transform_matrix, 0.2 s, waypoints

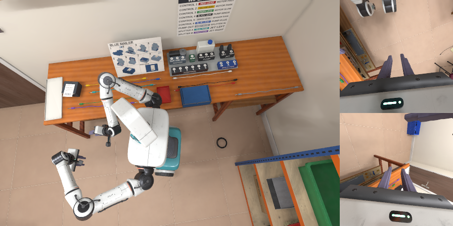R 457 -29 992, 77 1 -64, 64 0 77, 34. L 496 161 980, 0 0 -100, -1 100 0, 30. Base. Camera -96 190 2217, 3 -32 -95, -100 -8 0
right matrix: -0.007 0.644 0.765 0.457 1.000 0.003 0.006 -0.029 0.002 0.765 -0.644 0.992; gripper: 0.034
left matrix: -1.000 -0.010 -0.001 0.496 -0.010 1.000 0.001 0.161 0.001 0.001 -1.000 0.980; gripper: 0.030
base: 0.000 0.000 0.000

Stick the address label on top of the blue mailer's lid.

right matrix: -0.002 0.646 0.763 0.457 1.000 0.001 0.002 -0.028 0.000 0.763 -0.646 0.992
left matrix: -1.000 -0.010 -0.002 0.495 -0.010 1.000 0.001 0.162 0.002 0.001 -1.000 0.980
base: 0.053 0.001 0.048
